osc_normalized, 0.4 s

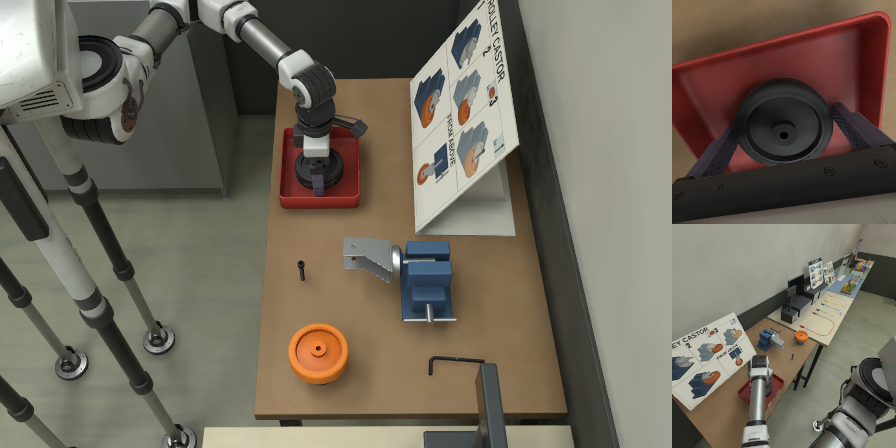R 610 -9 22, 0 -1 -100, -26 -97 1, 110. Camera 425 -947 1150, 13 57 -81, 97 -26 -3

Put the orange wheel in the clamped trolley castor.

[-0.004, -0.018, 0.441, 0.000, 0.000, 0.000, -1.00]
